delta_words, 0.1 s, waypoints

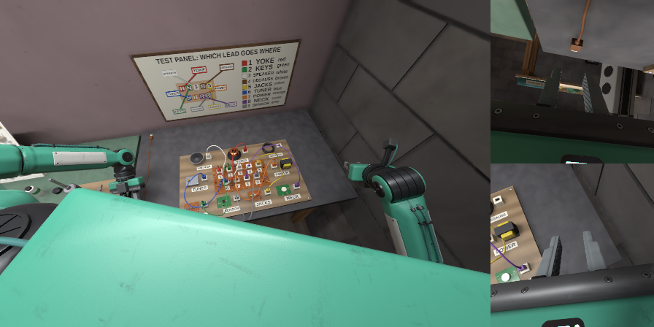R 387 499 307, 14 71 69, 99 -10 -10, 30. L -461 668 204, 17 61 -77, 98 1 22, 30. Base. Camera 738, 0 85 53, 100 0 0

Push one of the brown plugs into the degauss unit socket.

R up 1 tipaway 0 L down 4 near 2 tipaway 0 B500499500
